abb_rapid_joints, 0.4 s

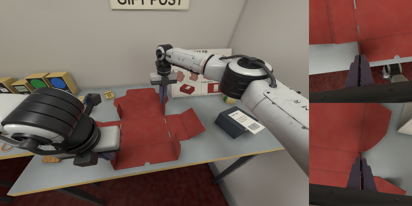R joints 97 8 -100 41 -77 93 -149, 606 -127 53, -7 0 -100, 0 -100 0, 4. L joints 101 37 -88 137 -90 92 -80, 325 113 74, 21 0 -98, 0 -100 0, 3. Torso joints 253. Base. Head -9 40. Camera 154 -13 431, 76 -11 -64, -15 -99 0
T_ROB_R: MoveAbsJ [96.7,8.5,-99.6,40.5,-77.1,92.8,-148.5], vmax, fine, tool0;
T_ROB_R: g_MoveTo 3.8;
T_ROB_L: MoveAbsJ [100.6,37.0,-87.9,137.1,-89.9,91.7,-79.7], vmax, fine, tool0;
T_ROB_L: g_MoveTo 2.9;
Set_torso [252.6];
Set_base [0.0,0.0,0.0];
Set_head [-8.5,40.1];

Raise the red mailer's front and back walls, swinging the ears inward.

T_ROB_R: MoveAbsJ [97.0,9.4,-99.7,42.6,-77.4,92.1,-147.4], vmax, fine, tool0;
T_ROB_R: g_MoveTo 0.6;
T_ROB_L: MoveAbsJ [100.4,37.2,-87.7,136.1,-89.0,91.6,-81.0], vmax, fine, tool0;
T_ROB_L: g_MoveTo 0.0;
